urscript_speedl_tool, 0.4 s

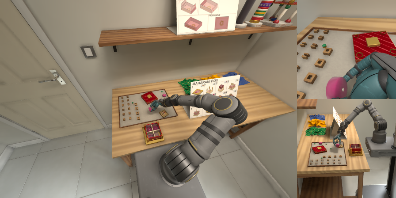R 22 637 466, -67 66 -34, -21 27 94, 19, tips 12 17 105, 13 61 106, 6 36 57. Base. Camera 715, 0 75 67, 100 0 0

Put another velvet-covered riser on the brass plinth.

speedl(in_tool([0.028, -0.108, -0.007, -0.39, -0.20, 1.01]), a=5)
rq_move(240)
set_thumb([0.000, 0.000, 0.000])
set_index([0.000, 0.000, 0.000])
set_middle([0.000, 0.000, -0.006])
set_base([0.000, 0.000, 0.000])
